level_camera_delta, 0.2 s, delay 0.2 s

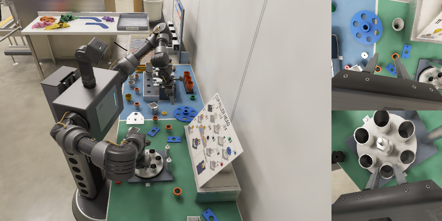R -97 993 725, 8 97 25, 95 0 -30, 37. L 71 852 1132, 25 97 -2, -5 0 -100, 46. Base. Camera 1869, 2 64 77, 100 -3 0

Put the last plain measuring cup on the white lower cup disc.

R500506500500500500490 L500500500
